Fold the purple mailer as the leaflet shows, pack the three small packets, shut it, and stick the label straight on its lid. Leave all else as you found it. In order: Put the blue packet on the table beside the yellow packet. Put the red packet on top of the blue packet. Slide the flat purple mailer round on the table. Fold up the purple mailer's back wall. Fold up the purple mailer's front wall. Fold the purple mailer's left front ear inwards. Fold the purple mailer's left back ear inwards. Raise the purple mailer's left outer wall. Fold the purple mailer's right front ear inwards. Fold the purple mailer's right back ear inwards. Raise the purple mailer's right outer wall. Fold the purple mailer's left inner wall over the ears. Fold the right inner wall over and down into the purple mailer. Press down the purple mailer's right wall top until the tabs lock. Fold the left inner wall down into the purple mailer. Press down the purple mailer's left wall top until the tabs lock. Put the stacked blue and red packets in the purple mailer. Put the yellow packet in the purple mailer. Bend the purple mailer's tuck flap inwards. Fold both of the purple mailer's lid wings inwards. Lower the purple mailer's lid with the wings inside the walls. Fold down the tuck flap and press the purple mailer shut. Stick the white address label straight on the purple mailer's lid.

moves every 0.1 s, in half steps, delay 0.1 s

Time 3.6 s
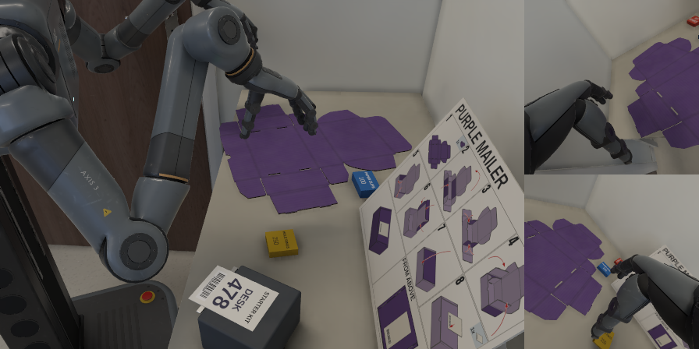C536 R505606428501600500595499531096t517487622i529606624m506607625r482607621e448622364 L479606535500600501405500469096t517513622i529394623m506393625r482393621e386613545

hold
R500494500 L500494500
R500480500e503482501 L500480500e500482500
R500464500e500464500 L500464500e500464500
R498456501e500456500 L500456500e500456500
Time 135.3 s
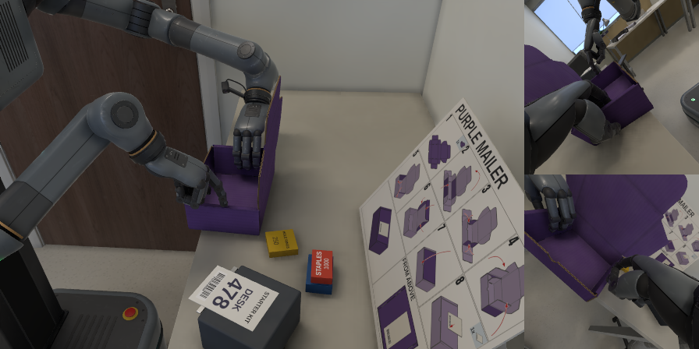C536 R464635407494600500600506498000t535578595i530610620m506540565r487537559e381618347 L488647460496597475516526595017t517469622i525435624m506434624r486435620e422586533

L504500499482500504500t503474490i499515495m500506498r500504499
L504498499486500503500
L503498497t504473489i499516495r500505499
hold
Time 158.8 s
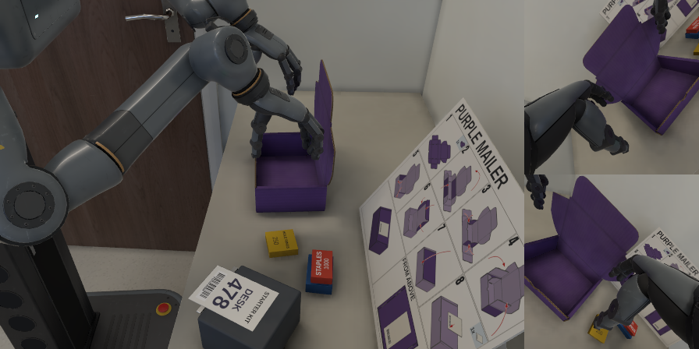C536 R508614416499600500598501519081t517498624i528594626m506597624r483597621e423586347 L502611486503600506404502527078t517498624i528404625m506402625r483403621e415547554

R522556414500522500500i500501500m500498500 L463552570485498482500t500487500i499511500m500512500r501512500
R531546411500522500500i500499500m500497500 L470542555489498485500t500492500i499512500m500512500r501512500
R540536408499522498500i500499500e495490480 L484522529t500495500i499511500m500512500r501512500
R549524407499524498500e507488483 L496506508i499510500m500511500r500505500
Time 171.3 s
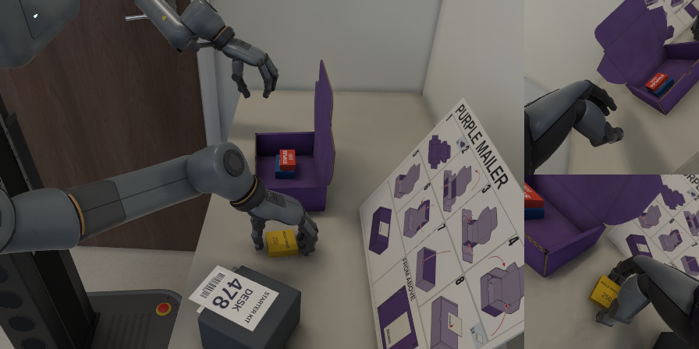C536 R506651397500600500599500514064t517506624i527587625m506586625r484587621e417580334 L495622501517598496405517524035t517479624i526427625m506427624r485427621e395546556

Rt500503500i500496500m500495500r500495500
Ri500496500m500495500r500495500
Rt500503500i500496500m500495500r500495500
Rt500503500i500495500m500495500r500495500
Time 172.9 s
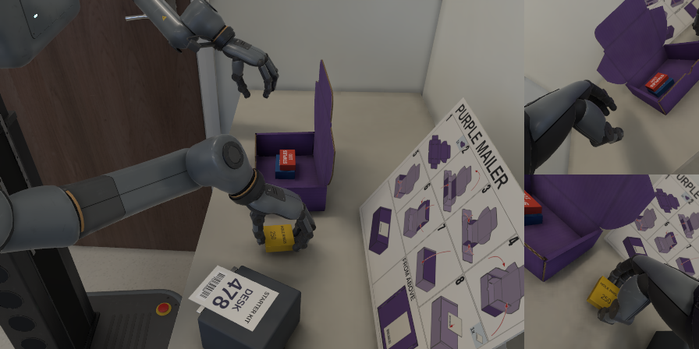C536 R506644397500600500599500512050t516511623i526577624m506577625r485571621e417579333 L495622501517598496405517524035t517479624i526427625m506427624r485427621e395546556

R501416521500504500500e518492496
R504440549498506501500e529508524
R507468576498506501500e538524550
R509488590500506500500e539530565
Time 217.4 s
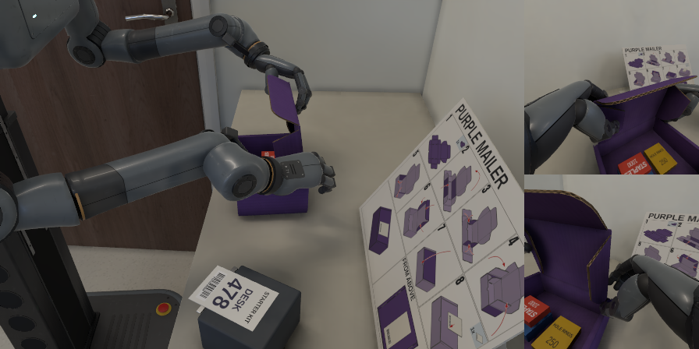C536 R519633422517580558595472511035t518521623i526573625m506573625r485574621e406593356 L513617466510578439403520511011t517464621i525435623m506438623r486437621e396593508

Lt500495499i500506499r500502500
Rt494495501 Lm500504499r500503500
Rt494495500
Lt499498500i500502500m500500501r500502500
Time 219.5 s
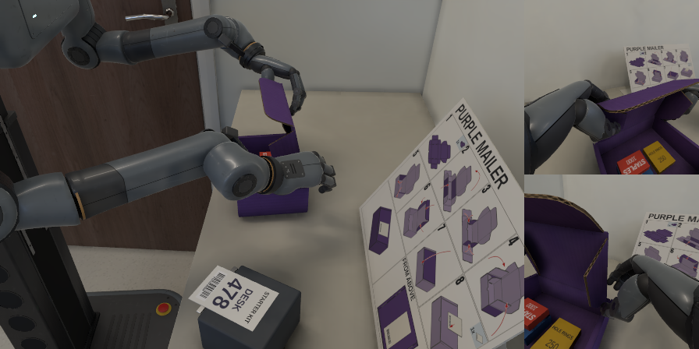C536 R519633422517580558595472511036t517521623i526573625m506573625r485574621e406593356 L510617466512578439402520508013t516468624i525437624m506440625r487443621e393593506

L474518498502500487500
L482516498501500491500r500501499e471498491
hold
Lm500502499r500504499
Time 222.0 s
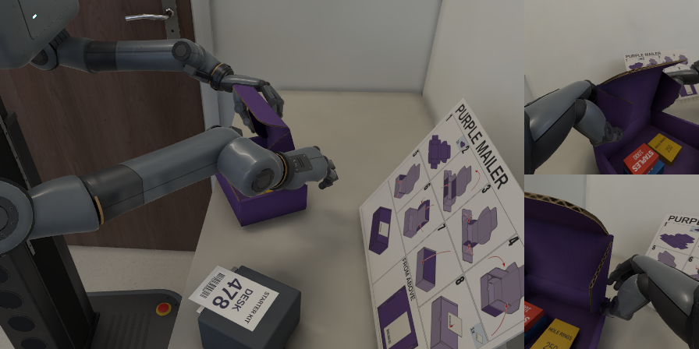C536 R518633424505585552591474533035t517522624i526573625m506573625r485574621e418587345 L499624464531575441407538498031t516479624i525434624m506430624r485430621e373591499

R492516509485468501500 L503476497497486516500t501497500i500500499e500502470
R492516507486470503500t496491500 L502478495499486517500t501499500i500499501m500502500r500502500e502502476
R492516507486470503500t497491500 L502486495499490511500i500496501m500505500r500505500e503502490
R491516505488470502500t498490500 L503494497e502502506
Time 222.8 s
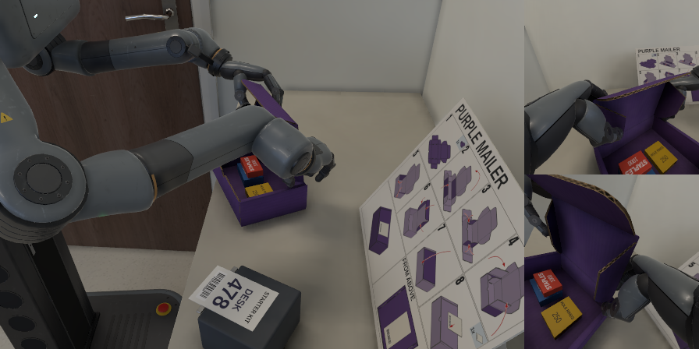C536 R517634427488593536572484567034t515522623i526573625m506573625r485574621e438574338 L499617464528578444404524485029t517478624i525432624m506432625r486436621e373591493

hold
Lt500490498i499509498m500504500r500503500
Rt499489502 Lt500495499m500503500
Li499508498r500503500
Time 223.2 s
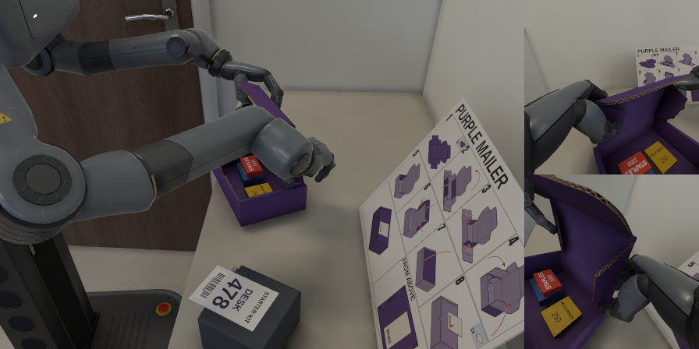C536 R517634427488593536572484567035t516522623i526573625m506573625r485574621e437574338 L499618463528578444404524485012t518465621i525437624m506436623r486437621e373591492

Lt500495499i499508498m500503500r500503500
hold
Lt499496500i500506499r500502500
Lt499499500i500504499r500502500
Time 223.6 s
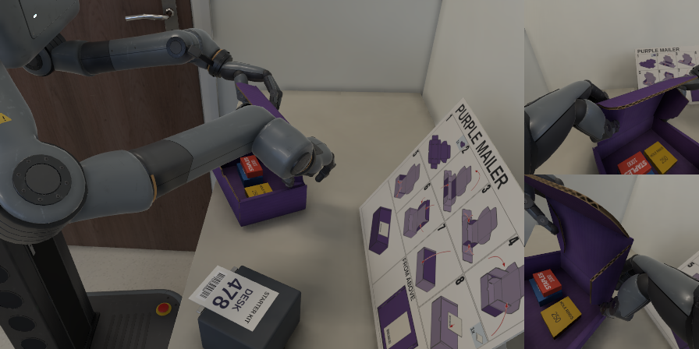C536 R517634426488593536572484567036t517521624i526573625m506573625r485574621e438574338 L499618463528578444404524485007t518463621i525440623m506440623r486441621e373591492

L498502501503500501500i500505499m500501500r500502500
L495506498511496501500e494498496
Rt499490500 L492510496516494499500t499499500r500502500e487496492
L487514494513496495500t499500500i500504499e480494496
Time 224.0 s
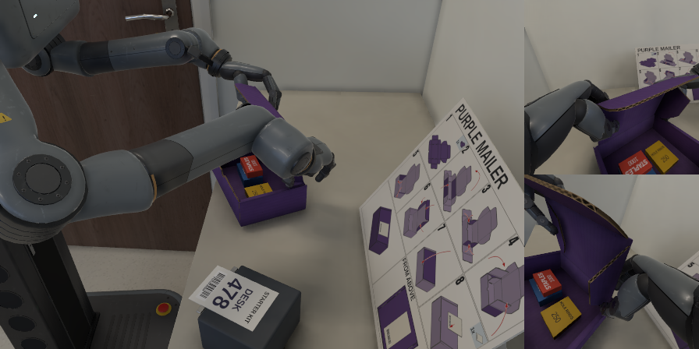C536 R517634427488593536572484567036t517521624i526573625m506573625r485574621e438574338 L499618463529580447404524485007t517464622i525441624m506441623r487443621e372591492

L482516491506498494500i500502500e475490502
R494514500 L480520490504500492500t499501501m500500501e472488505
L480524490503500490500i500502499e473488503
L482522489505500490500t500499500i500501500m500501500e475490502
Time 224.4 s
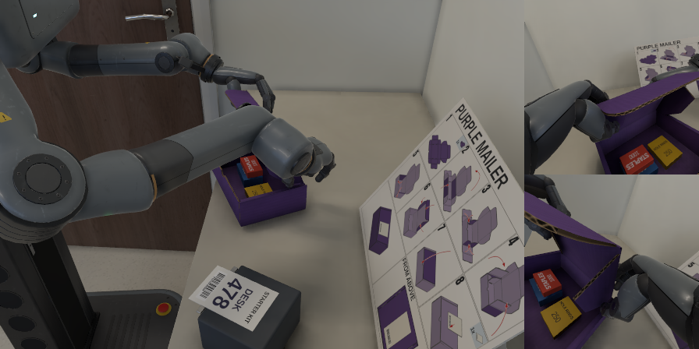C536 R517634427488593535572484567036t517520623i526573625m506573625r485574621e438574338 L495620462534581453406530484009t516466623i525440624m506441624r487444621e368589492

L482520491504500492500m500501499
L489516493i500501500
L496512495t501498499m500501499
hold
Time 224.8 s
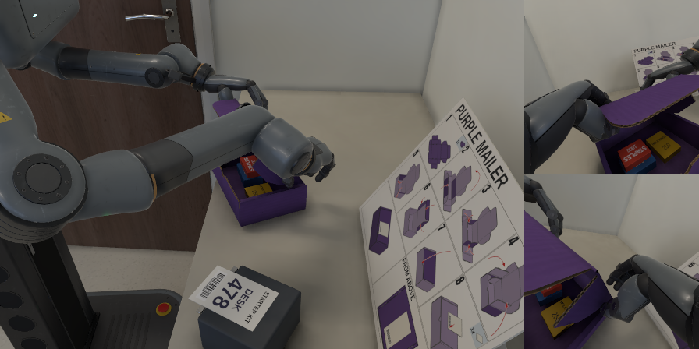C536 R517634427488593535572484567036t517520623i526573625m506573625r485574621e438574338 L492623461540580455408537485011t515467623i525439625m506440624r486442622e363588492

Rt499491501
L499510496501500502500i500501499r500502499
Rt500492501 L494516494501500497500t501497499
L489522493502500495500t501498499m500500499
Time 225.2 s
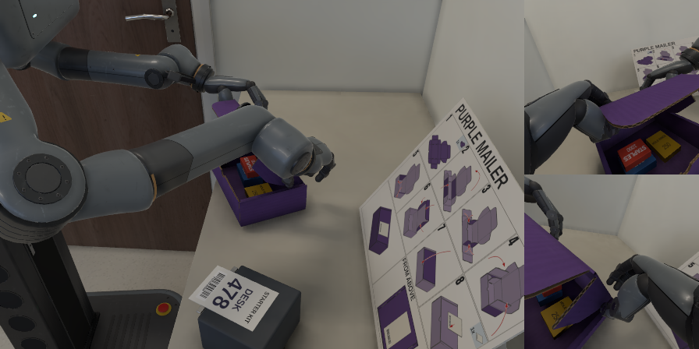C536 R517634427488593535572484567036t517520623i526573625m506573625r485574621e438574338 L492623461540580455409538485011t516467623i525439624m506440624r486442621e363588492

L487526492502500495500t501498499i500501499
L487526492502500495500t501499499i500499499m500499499r500501499
L489526493501500497500m500499500
L491524492500500500500r500503499
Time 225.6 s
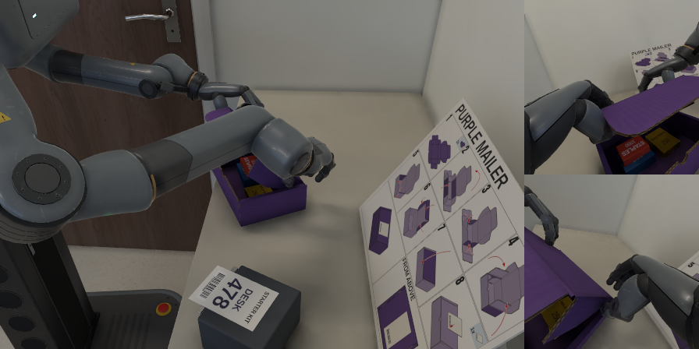C536 R517634426488593535572484567036t517521623i526573625m506573625r485574621e438574338 L490626460546578457411545487014t516468622i525438623m506438623r486439621e360586490

L496520493
L499516496499500503500t502501501i500497501m500498501r500502499
L501516496t502498501i500499501m500499501
Rt500492502 Lt502493499i500502500m500501500
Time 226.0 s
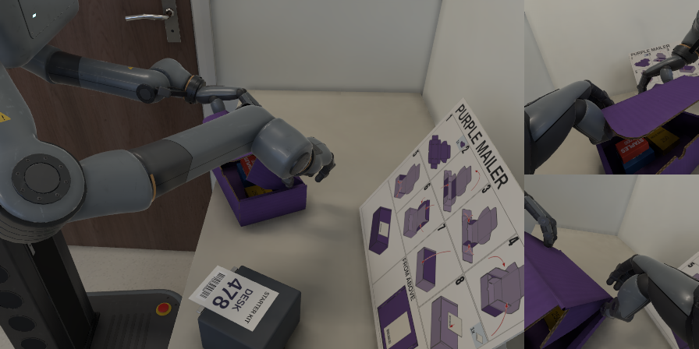C536 R517634426488593535572484567036t517521623i526573625m506573625r485574621e438574338 L489627460547577458413547487018t516470623i525436624m506435624r486437621e359586489

Lt501492498r500502500
R496510499 Lt500495499m500502500r500501500
R497496497t500491501 Lt499499500i500501500m500501500
R496476489499500503500t500488500i500502500m500503500r500502500 Lt499500500
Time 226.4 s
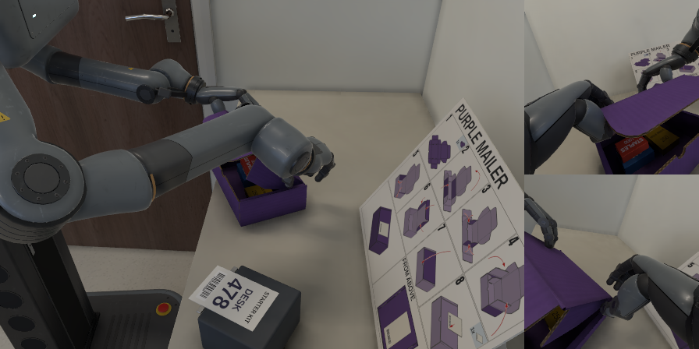C536 R516633426487593535572484568037t516520624i526573625m506573625r485574621e438574338 L489627460547577458412547487015t517467622i525436624m506435624r486436621e359586489

R496444470495506504500t501488499i501507500m500507500r499507500 Lt500501500
R487426456489512506500t501496499 Lt500501500i500500499m500501500r500501500
R466426461484518510500t500502499
R445430474479522513500t500506500r500501500
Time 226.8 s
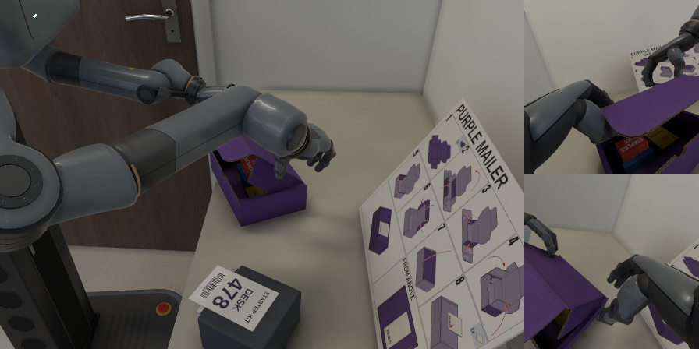C536 R513621419486594530577491563055t517508624i526579625m506579625r484580621e435570331 L489628460547577457412546487019t516470623i525435624m506434624r486435621e359586489

R432434487475524515500 Lt501495499i500503500m500503499r500503499
R430442505475526515500 Lt501491498i500505499m500504499
R435464539476526517500t500501500 Lt501490498i500506499
R441484569478524516500 Lt501493498m500505499
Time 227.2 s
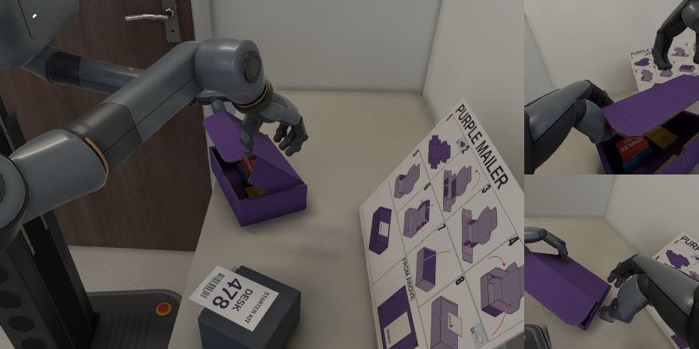C536 R498607418481597517588509547050t517513624i527580625m506580625r484580621e430567325 L489628460547577457412546487016t516467622i525435624m506434624r486435621e359586489

R446496584483518512500 Lt501496499i500504499
R455500579488512508500 Lt500499500i500503500m500503500r500501500
R474500547493506504500 Lt500501501i500502500
Li500501500m500502500
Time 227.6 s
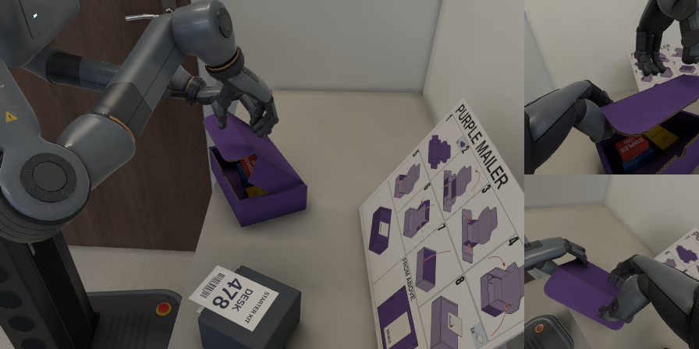C536 R487606434474596509592521534050t517514624i527580625m506580625r484580621e438574339 L489627460547577457412546487014t517466622i525435624m506435624r486435621e359586488

Lt500501500m500502499
Lt500501500i500500499
Lt500502500m500501500
Li500499500
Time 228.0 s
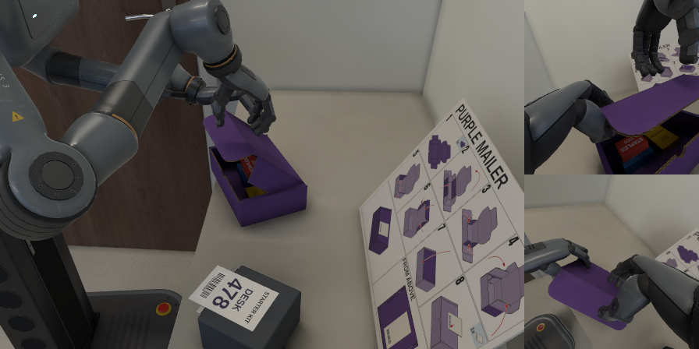C536 R487606434474596509592521534050t517514624i527580625m506580625r484580621e439575340 L489628460547577457412546487018t516469623i525435624m506434624r486434621e359586488

R503502501 Lt500498499i500502500m500502499
Lt501493499i500504500m500504499r500502499
Lt501491498i499505499
Li500505499m500505499
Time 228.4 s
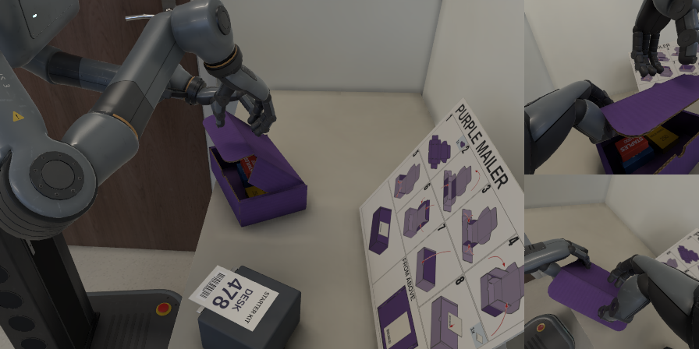C536 R487606435474596509592521534050t517514624i527580625m506580625r484580621e439575341 L489628460547577457412546487018t516469623i525435624m506434624r486434621e359586488

Lt501495499
Lt500499499i500503499m500503499r500501500
Lt500501500i500502499
R499514498499500498500 Lr500500501
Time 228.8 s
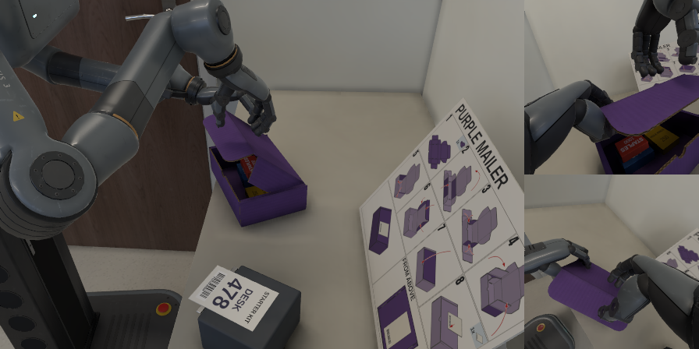C536 R487606435474596509592521534050t517514624i527580625m506580625r484580621e439575341 L489628460547577457412546487015t516467622i525435624m506434624r486434621e359586488

R495532498498498494500 Lt500499500i500502500r500501500
R491544499499498492500 Lt501496499i500504499m500504499r500502500
R491548499499498490500 Lt501494499r500503499
R493536498 Lt500497499i500502499m500502499r500501500
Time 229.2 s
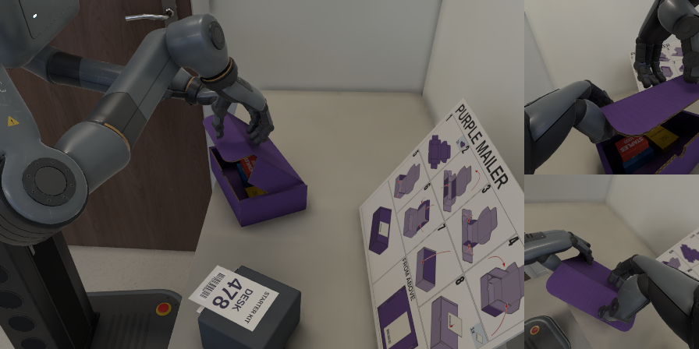C536 R486613435479597508592517535050t517514624i527580625m506580625r484580621e436576340 L489628460547577457412546487017t516468622i525435624m506434624r486434621e359586488

R495522498499500498500 Lt500501500i500499500m500500499r500499500
Li500498500m500499500r500499500
Lt501502500i500498500m500499500r500499500
Rm500500501 Lt501501500i500497500m500498500r500498500
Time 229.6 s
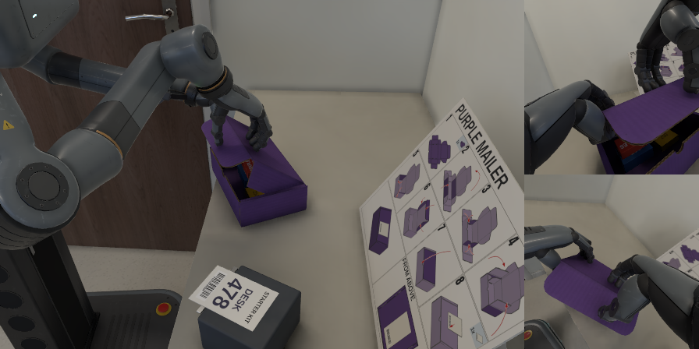C536 R485616435482598508593514535050t517514624i527580625m506580624r484580621e434577339 L489629460547577457412546487021t514471623i525434624m506432624r486432622e359586489

R497506499 Lt501502500i500496500m500497500r500497500
Lt502510500i501492500m500491500r499491499
Rm500500501 Lt503512501i501494501m500491501r499493499
Lt504511501i500495501m500495501
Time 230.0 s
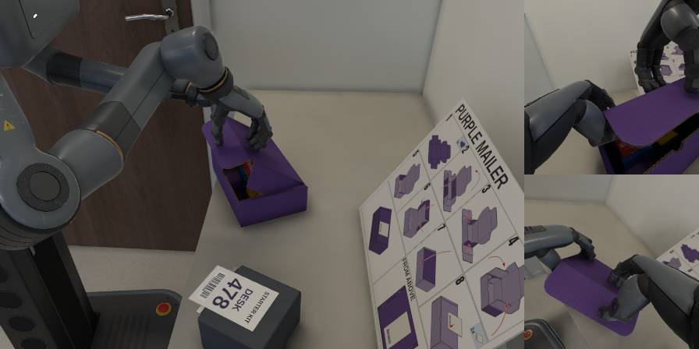C536 R485616434482598508593514535050t517514624i527580625m506580624r484580621e433577339 L489629460546578457412545487035t515478623i526427624m506426624r485425621e360586489

Lt503507500m500500501r500499500
L501494508t503504500m500501500r500501500
L504488524t502501500
Rm500499501 L499492534
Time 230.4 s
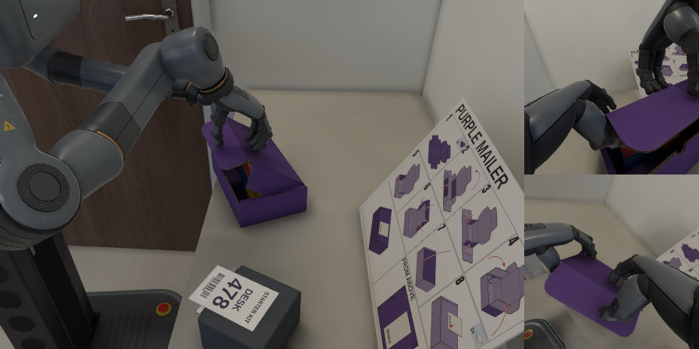C536 R485616434482598508592514535050t517514624i527580625m506581625r484580621e433577339 L489628461546578457412545487048t518488623i526424625m506424625r485423621e360586489

L489500535t500497501
L482502540t499496500
L480498547t498496500
L479492549
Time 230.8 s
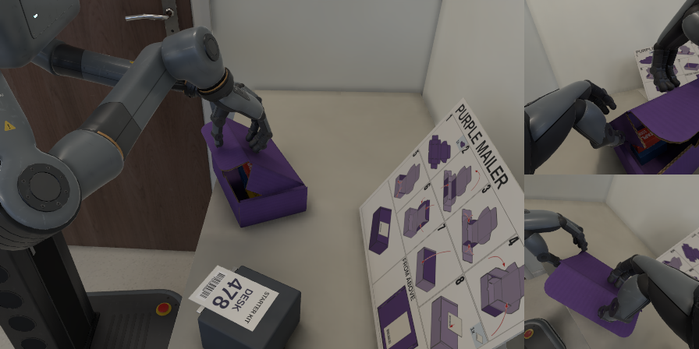C536 R485617434482598508592515535050t517514624i527580625m506580626r484580621e433577339 L487627470546578457412545487045t518485624i526424625m506424625r485424621e358584497

Rm500500499 L479490545t499498500
L480488541
L480488541
L486490528
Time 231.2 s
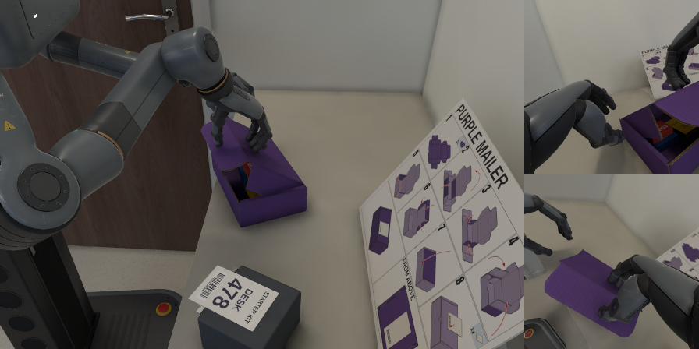C536 R485617434481598508592515535050t517514624i527580625m506580625r484580621e433577339 L482625480546578457412545487043t517483624i526424625m506424625r485424621e354579507

Rm500499500 L494496513
hold
hold
hold
hold
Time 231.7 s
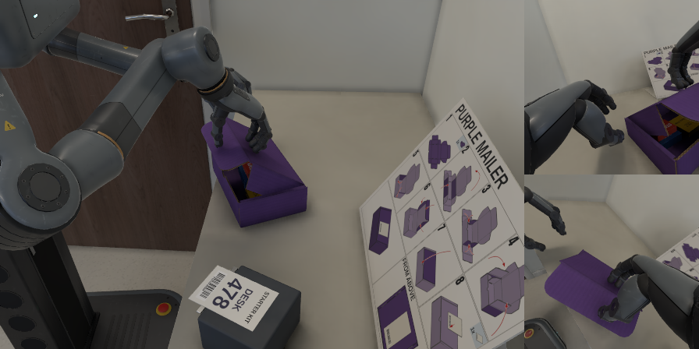C536 R485617434481598508592515535050t517514624i527580625m506581625r484580621e433577339 L481624482546578457412545487043t517483624i526424625m506424625r485424621e352576511

hold
R497500499m500498500 L497498499
hold
hold
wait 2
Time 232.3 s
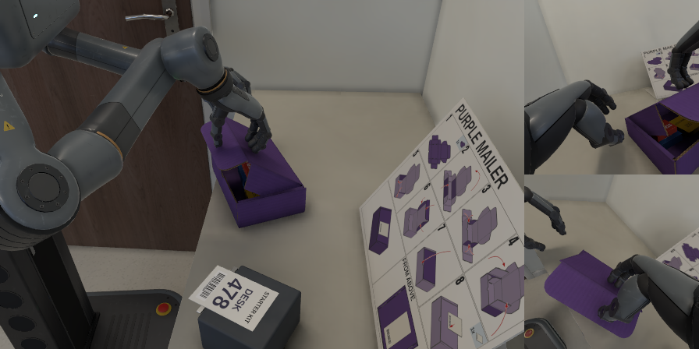C536 R485617434481598508592515535050t517514624i527580625m506580625r484580621e433577339 L481624482546578457412545487043t517483624i526424625m506424625r485424621e352576510

hold
R499502498 L511500509497484516500t500495500i500505500m500505500r500505500
R497502499501502497500 L521502518494466532500t500489500i499511500m500511500r501510500
R497502497m500500499 L522502520493462536500t500497500i500502500m500501500r501506500e523538412
R498504494501502497500 L522502520493462536500t501492498i500504499m500502499r501506500e536532445
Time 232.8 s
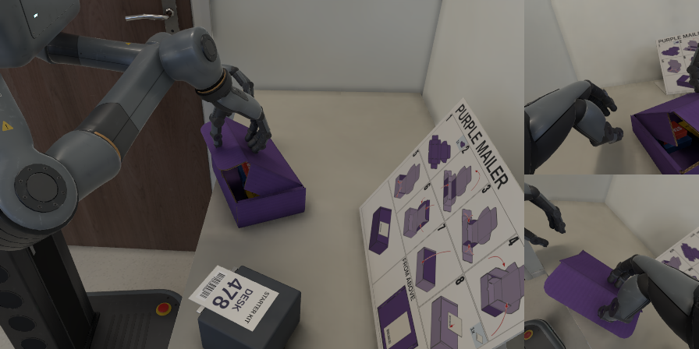C536 R485617434483598508593514534050t517514624i527580625m506579625r484580621e433577339 L484624485540583461409530471029t517477624i526431625m506430625r485430621e353580500

R499504498501502497500 L522502522493460536500t500498500i500503500m500504500e547530469
R498504501501502497500m500500501 L521504525491460537500t500497500m500505500e554530492
R496504499501502497500 L520504523491462537500t499498501m500505500e563530510
R497502497501502497500 L525506517494468532500t500497499i500502499m500501499e572528531
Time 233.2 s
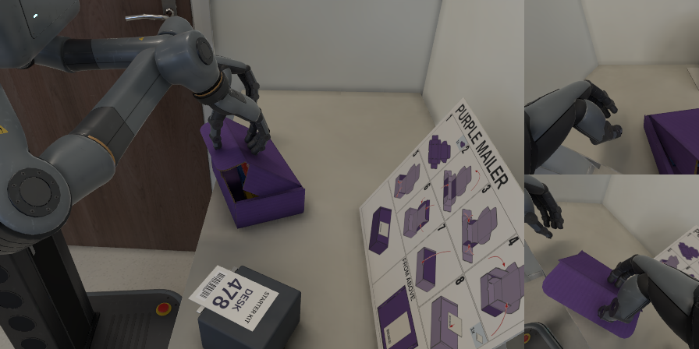C536 R484617434485598509594511533050t517514624i527580625m506580624r484580621e431578338 L488625490527590466418503443023t517473623i525434625m506433625r486434621e363587493

R499502498 L552516499499498517500t501491498i500506498m500503499e579522558
R500502500 L585526482503530501500t500499500i500501500m500501500e590514566
L601534474502544493500t500502501i500499501m500500501e598508558
L602536465501546491500i500497501e601502548
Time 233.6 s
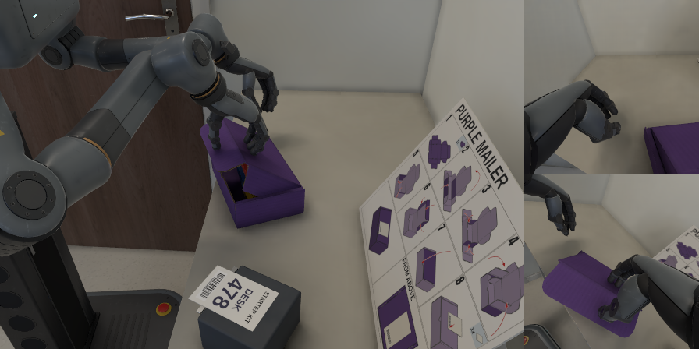C536 R484617433486599510594510533050t517514624i527580625m506580625r484580621e430578337 L502629489516592465415495448016t517469623i525437624m506436624r486434621e380592503

L586532441501546491500
L566528416501546491500
L546524400501546491500
L530522397501546491500
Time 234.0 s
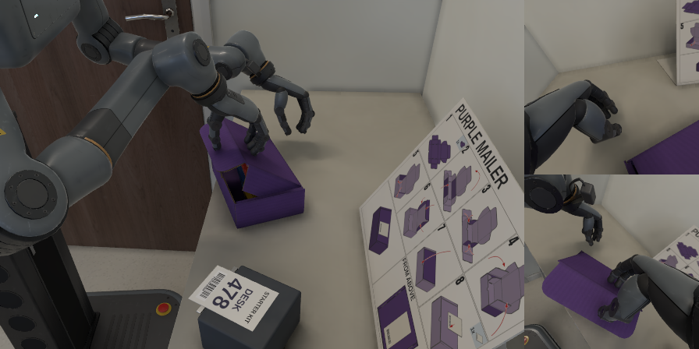C536 R484618433486599510594510533050t517514624i527580625m506580625r484580621e430578337 L519636474508592461402500479020t517471624i525435625m506435625r486434621e401592510

L516522404501546489500
L503522415499544492500
L482522441498528494500
L465518465499512496500
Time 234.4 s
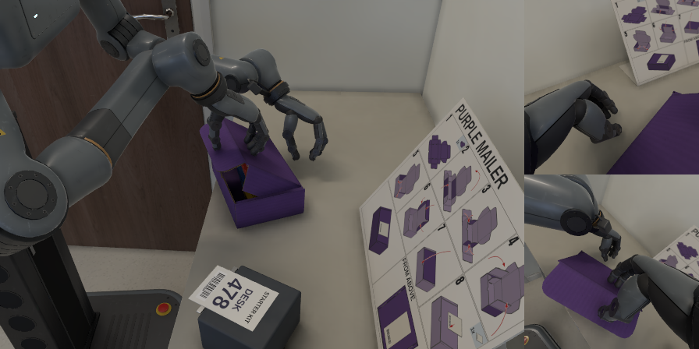C536 R484618433486599510594510533050t517514624i527580625m506580625r484580621e430578338 L522641455501592461401506511020t517471624i525435625m506435625r486434621e414590511

L471512482
hold
hold
hold
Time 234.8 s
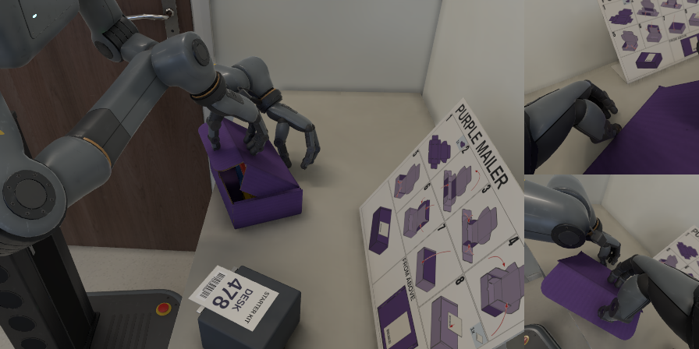C536 R484618433486599510594510533050t517513624i527580625m506580625r484580621e430578338 L517643452501592461401507514020t517471624i525435625m506435625r486434621e411591510

L500500500
hold
hold
R494508496503502490500t499501499 L498500501
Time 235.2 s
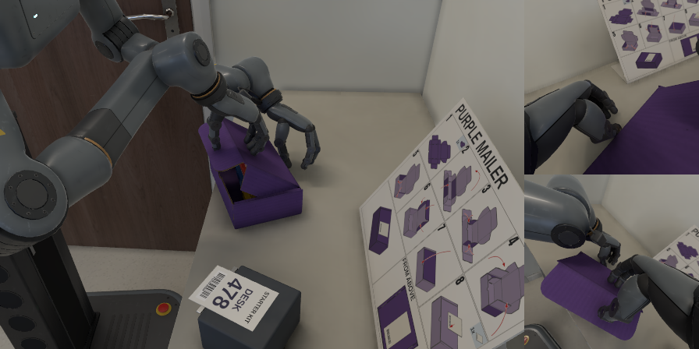C536 R484618433486599510594510533050t517513624i527580625m506580625r484580621e430578338 L517643452501592460401507514020t517471624i525435625m506435625r486434621e411591510

R487516492507504478500 L497500499
R485518493510504473500
R490518495510502473500 L497500499
R500516500507500478500
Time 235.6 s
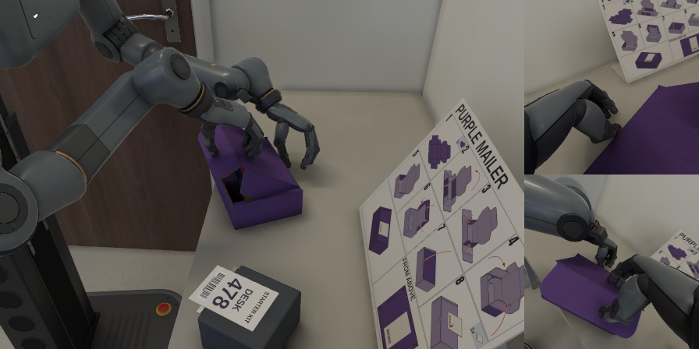C536 R482620432501599515595494531050t516514623i527580625m506580625r484580621e422579335 L517643452501592460401507514020t517471624i525435625m506435625r486434621e411591510

R508512504504500488500
R513510506502500493500
R515510506502500495500t501501501 L500500500
R514510504500500500500
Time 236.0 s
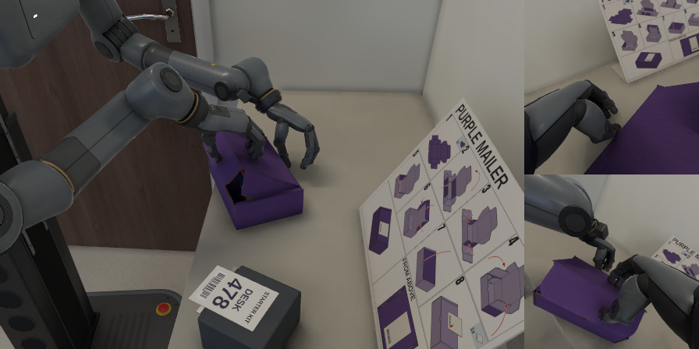C536 R484623433510598518594485531051t516512623i527580625m506580625r484580621e418580334 L517643452501592460401507514020t517471624i525435625m506435625r486434621e411591510

R516510505498500505500e522498507 Lt500501500
R515510506t502504500e522498507
R510512503501500502500t502506500
R504512501t502507500
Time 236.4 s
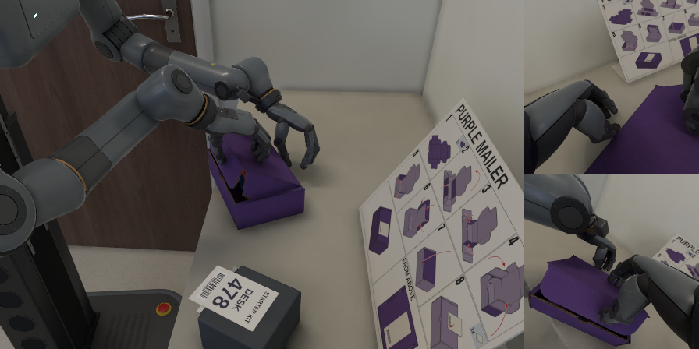C536 R487625434508598517594487531054t516509624i527580625m506580625r484580621e421580336 L517643452501592460401507514019t516470623i525435625m506435625r486434621e411591510

R499512498501502496500t501505500i500499500m500499500r500497500 L497502497500500500500t502503501
R493518498503502490500t501509500i500496500m500497500r501494500
R490522497506500485500t501508500
R488522496507500483500r500499500 Lt502504501
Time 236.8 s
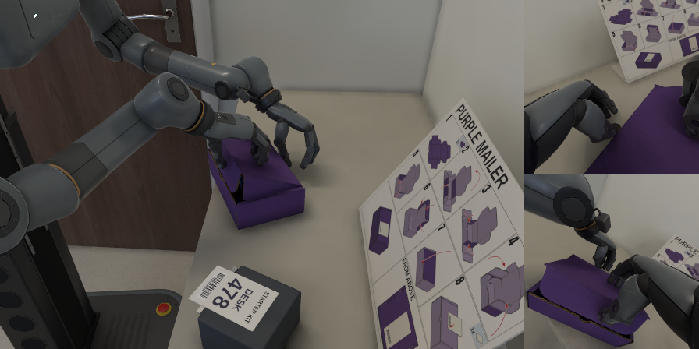C536 R487627434513597518594482530054t516509624i526578625m506580625r485579621e419581336 L517643452500592460401507515019t516470624i525435625m506435625r486434621e411591511

R486520496506502485500r500498499
R488520496505502490500 L499500498t502503500
R490522495504500492500r500498499
R492522496r500499500
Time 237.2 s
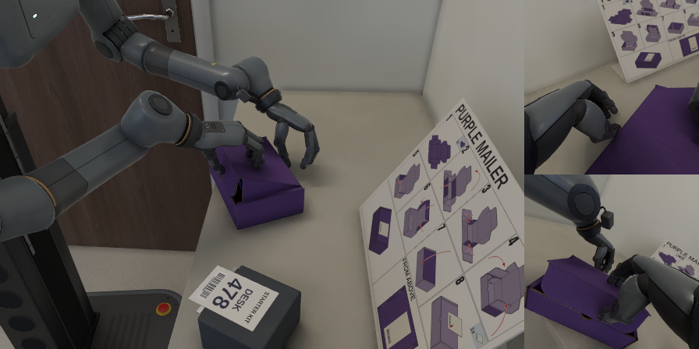C536 R485629433524594522591470529052t516511624i526576625m506582625r484581621e411582335 L517643452500592460401507515020t517471624i525435625m506435625r486434621e411591511

Rm500495499r500499500 Lt502503500
R495518498t501505500r500499500
Lt502504501
Rr500499500
R501506497501498502500
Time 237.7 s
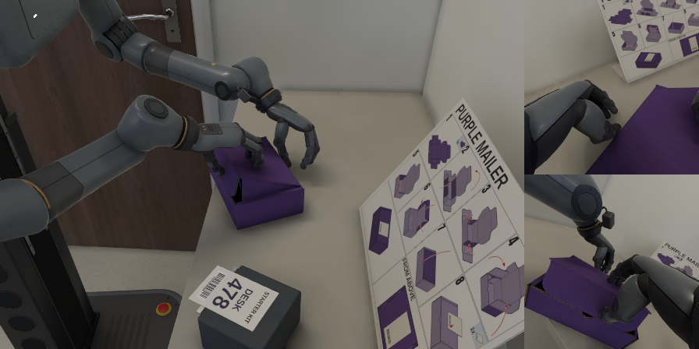C536 R484629433526594523590468529053t516512624i526578625m506584625r484583621e409582335 L517643452500592460401507515020t517471623i525435625m506435625r486434621e411591511

R505492496501494497500
R510488499500494500500t500505500
R513494502500496506500m500497500r500499500 Lt501502500
R510502503498500507500t500504500m500500501
